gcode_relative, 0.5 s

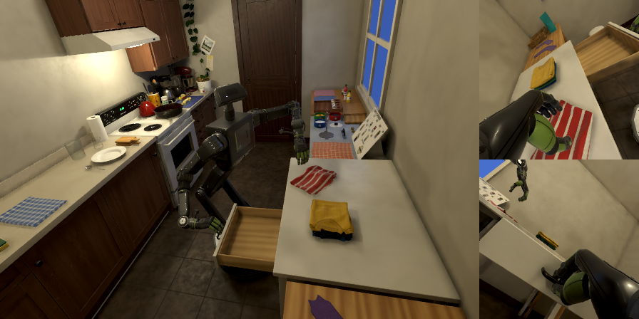R 168 -400 748, 74 27 -61, 57 21 79, 0, tips 15 37 124, 23 50 125, 4 50 124, -13 52 122, -27 50 109. L 410 129 974, -1 1 -100, -59 81 1, 51, tips 15 -14 125, 21 -80 125, 3 -81 126, -13 -81 122, -28 -83 110. Base. Camera 947 -1165 1795, -53 69 -49, 82 55 -11

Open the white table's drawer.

T1 G91 G1 X-13.5 Y-4.7 Z-0.1
T1 M100 (ring) 0.2 -1.0 -0.1
T1 M100 (little) -0.4 1.2 0.4
T2 G91 G1 X-0.3 Y0.0 Z0.1 A0.0 B0.0 C0.0 S51.0
